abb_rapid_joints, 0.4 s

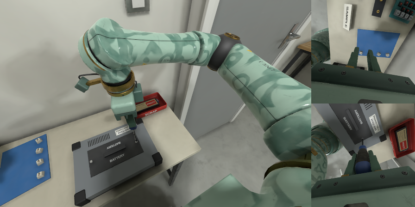R joints 100 24 -78 116 143 -132 -115, 399 -72 199, 0 -6 -100, 97 -25 1, 29. L joints 79 70 -58 113 134 -128 -4, 444 364 169, 1 -2 -100, 100 0 1, 24. Torso joints 268. Base. Camera 166 -36 503, 61 -31 -73, -45 -89 0
T_ROB_R: MoveAbsJ [99.8,24.3,-77.6,116.1,143.1,-131.6,-115.3], vmax, fine, tool0;
T_ROB_R: g_MoveTo 29.2;
T_ROB_L: MoveAbsJ [78.6,70.5,-58.1,113.3,133.8,-127.8,-3.6], vmax, fine, tool0;
T_ROB_L: g_MoveTo 23.8;
Set_torso [268.2];
Set_base [0.0,0.0,0.0];

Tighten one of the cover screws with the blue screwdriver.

T_ROB_R: MoveAbsJ [108.4,26.3,-87.5,115.3,139.4,-115.1,-75.7], vmax, fine, tool0;
T_ROB_R: g_MoveTo 0.5;
T_ROB_L: MoveAbsJ [78.7,70.4,-58.1,113.1,133.8,-127.9,-3.5], vmax, fine, tool0;
Set_base [0.0,0.2,0.0];
